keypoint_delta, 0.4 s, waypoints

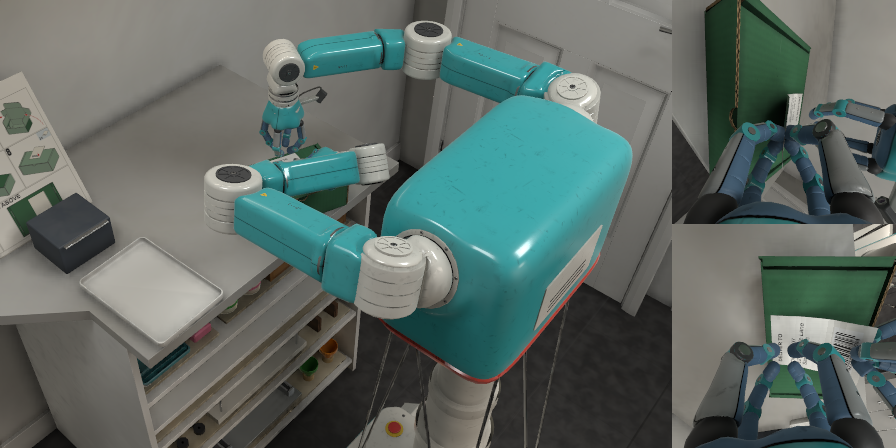R -76 1049 1296, -2 100 3, -26 2 -96, 17, tips 0 -15 122, 15 0 122, 0 15 122, -15 0 122. L -31 1057 1227, -58 59 56, -78 -61 -17, 2, tips 0 8 118, 5 0 118, 0 -7 119, -6 0 119. Base. Camera 1164, 2 70 71, 100 -3 0

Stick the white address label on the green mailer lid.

R501516497496501489503501513t500501500i498500501m500499501r501500501 L501503500503503501496497499t499493496i482498486m498520485r523498480 B500500500
